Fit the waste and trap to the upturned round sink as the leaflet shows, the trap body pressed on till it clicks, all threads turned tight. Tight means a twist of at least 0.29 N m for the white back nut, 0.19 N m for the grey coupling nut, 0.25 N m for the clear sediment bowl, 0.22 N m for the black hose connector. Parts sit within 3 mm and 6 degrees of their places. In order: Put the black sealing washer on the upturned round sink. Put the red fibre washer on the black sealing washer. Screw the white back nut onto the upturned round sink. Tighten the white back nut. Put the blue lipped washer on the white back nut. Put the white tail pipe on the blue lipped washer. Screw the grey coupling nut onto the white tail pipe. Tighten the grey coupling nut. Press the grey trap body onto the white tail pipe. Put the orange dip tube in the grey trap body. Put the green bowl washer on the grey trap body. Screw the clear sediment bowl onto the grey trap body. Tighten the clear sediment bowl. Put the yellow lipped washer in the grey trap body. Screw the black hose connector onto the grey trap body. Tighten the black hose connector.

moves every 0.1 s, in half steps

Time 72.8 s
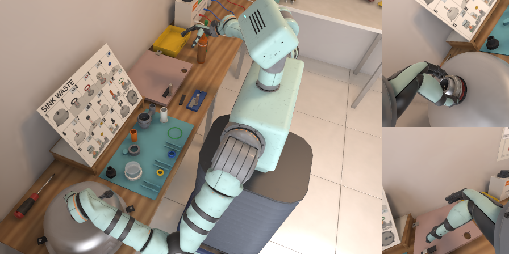C551 R516696535428558462453500588081t513490603i518589604m503590605e628694517 L427735349500600499572499431050t513492604i520430606m505429605e509715311

L498498498502604500500e448460495
L500498498502604500500
L498498498500602498500
L498498498500600498500e426452530
L498498498500586500500
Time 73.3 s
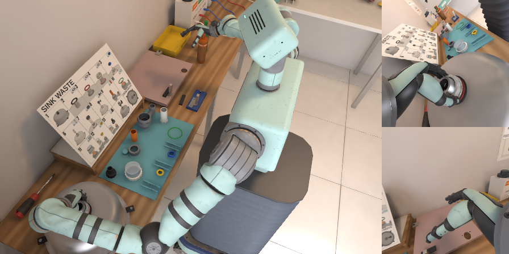C551 R516696535428558462453500588081t513490603i518589604m503590605e628694517 L427735349500600500485500401050t514492604i520430606m505430605e493703314

L498498500500566500500
L500496498500538500500
hold
L500498498498502500500
Lt497485499i500506500
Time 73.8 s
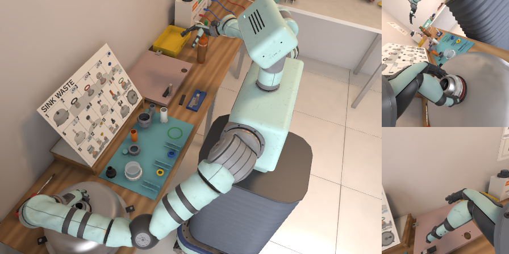C551 R516696535428558462453500588081t513490603i518589604m503590605e628694517 L427735349500600500462500407050t514492604i520429606m505430605e486698317

Lt498489499i500505500m500506499
L500498500t499496500i500502500m500502500
L500498500500498500500t501501500i500499500m500499500
L500498500500492500500t501501500
L500498500500486500500t500502500i500498500m500498500
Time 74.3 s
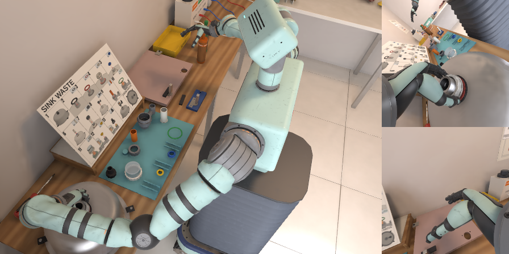C551 R516696535428558462453500588081t513490603i518589604m503590605e628694517 L427735349500600500466500406053t514494605i520428606m505428605e486699317

L502498498500470500500t500502500i499497500m500498500
L504498498500450502500t500504500i499496500m500496500
L504496498500426502500t500504500e553540477
L502496498500408500500t499503500i500499500
L502498498502402500500t499501500
